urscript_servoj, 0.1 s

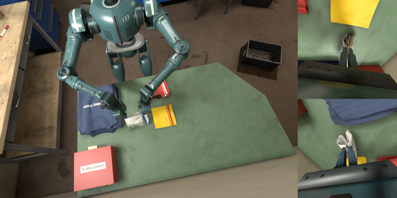R joints 76 22 -80 76 73 -75 -37, 576 -63 928, 21 19 -96, -98 2 -21, 8. L joints 84 23 -95 76 83 -66 -36, 572 63 915, 20 -19 -96, 98 -1 20, 4. Torso joints 422. Base. Camera 880 114 1843, -39 -1 -92, 16 98 -8
servoj([1.3234, 0.3913, -1.4047, 1.3310, 1.2804, -1.3049, -0.6494]) # right
rq_move(237) # right
servoj([1.4594, 0.3962, -1.6610, 1.3315, 1.4485, -1.1479, -0.6360]) # left
rq_move(245) # left
set_torso([0.422])
set_base([0.000, 0.000, 0.0000])

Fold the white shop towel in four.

servoj([1.2912, 0.4516, -1.4185, 1.4813, 1.2420, -1.3032, -0.5547]) # right
rq_move(242) # right
servoj([1.4549, 0.4560, -1.6961, 1.4858, 1.3946, -1.1193, -0.5258]) # left
rq_move(242) # left
set_torso([0.423])
